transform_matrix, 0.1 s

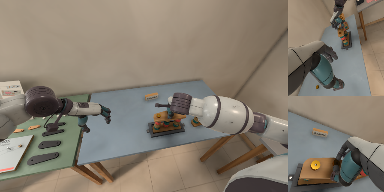R 521 -300 942, 1 1 -100, 87 -49 0, 9, tips 25 37 132, 26 78 135, 9 56 79. L 499 118 1029, 0 0 -100, -34 94 0, 79, tips 22 -8 153, 34 -107 155, 9 -108 155. Camera 138 -23 1527, 69 -19 -70, -27 -96 0
right matrix: 0.491 0.871 0.006 0.521 0.871 -0.491 0.007 -0.300 0.008 0.002 -1.000 0.942; gripper: 0.009; thumb: 0.025 0.037 0.132; index: 0.026 0.078 0.135; middle: 0.009 0.056 0.079
left matrix: -0.939 -0.344 -0.004 0.499 -0.344 0.939 -0.003 0.118 0.005 -0.001 -1.000 1.029; gripper: 0.079; thumb: 0.022 -0.008 0.153; index: 0.034 -0.107 0.155; middle: 0.009 -0.108 0.155

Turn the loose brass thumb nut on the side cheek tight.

right matrix: 0.492 0.871 0.005 0.522 0.871 -0.492 0.001 -0.299 0.004 0.003 -1.000 0.941; gripper: 0.008; thumb: 0.024 0.038 0.132; index: 0.026 0.077 0.135
left matrix: -0.939 -0.344 -0.005 0.499 -0.344 0.939 -0.003 0.119 0.006 -0.001 -1.000 1.028; index: 0.034 -0.108 0.155
